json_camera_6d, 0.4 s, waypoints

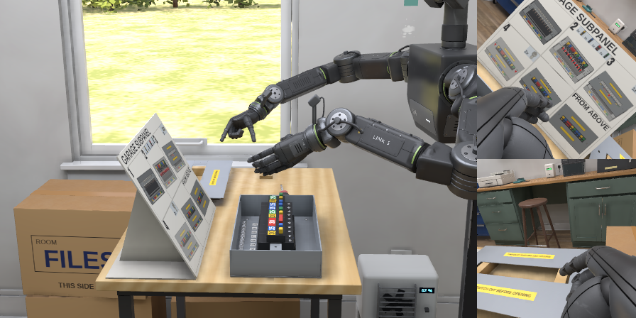R -2 -61 2075, -8 85 -53, -99 -2 12, 61, tips 13 -11 103, 13 89 104, 5 36 62, -9 34 56, -18 32 50. L 73 -21 1589, -50 9 86, 73 -51 47, 81, tips 13 10 103, 19 -100 99, 3 -90 105, -11 -96 100, -25 -90 85. Base. Camera 619, -1 -96 -27
{"right": {"position": [-0.002, -0.061, 2.075], "rotation": [-0.093, -0.531, -0.842, -0.993, -0.016, 0.119], "gripper": 0.061, "thumb": [0.013, -0.011, 0.103], "index": [0.013, 0.089, 0.104], "middle": [0.005, 0.036, 0.062], "ring": [-0.009, 0.034, 0.056], "little": [-0.018, 0.032, 0.050]}, "left": {"position": [0.073, -0.021, 1.589], "rotation": [-0.478, -0.858, -0.188, 0.726, -0.506, 0.466], "gripper": 0.081, "thumb": [0.013, 0.010, 0.103], "index": [0.019, -0.100, 0.099], "middle": [0.003, -0.090, 0.105], "ring": [-0.011, -0.096, 0.100], "little": [-0.025, -0.090, 0.085]}, "base": [0.000, 0.000, 0.000]}

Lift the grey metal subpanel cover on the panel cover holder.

{"right": {"position": [-0.002, -0.061, 2.075], "rotation": [-0.093, -0.530, -0.843, -0.993, -0.016, 0.119], "gripper": 0.061, "thumb": [0.013, -0.011, 0.103], "index": [0.013, 0.089, 0.104], "middle": [0.005, 0.036, 0.062], "ring": [-0.009, 0.034, 0.056], "little": [-0.018, 0.033, 0.050]}, "left": {"position": [0.073, -0.021, 1.589], "rotation": [-0.478, -0.858, -0.188, 0.726, -0.506, 0.466], "gripper": 0.081, "thumb": [0.013, 0.010, 0.103], "index": [0.019, -0.100, 0.099], "middle": [0.003, -0.089, 0.105], "ring": [-0.012, -0.096, 0.100], "little": [-0.025, -0.090, 0.085]}, "base": [0.003, -0.016, 0.006]}
